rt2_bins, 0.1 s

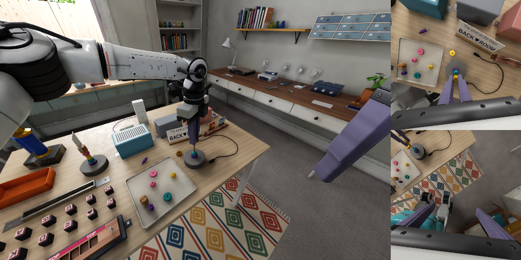R 287 -237 310, 0 0 -100, 0 -100 0, 128. L 532 54 128, 0 0 -100, 92 -40 0, 14. Base. Head 6 38. Camera 156 9 473, 78 8 -62, 11 -99 0

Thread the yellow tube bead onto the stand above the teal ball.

0 128 128 128 128 128 128 0 128 128 125 128 128 128 254 128 128 128 128 128
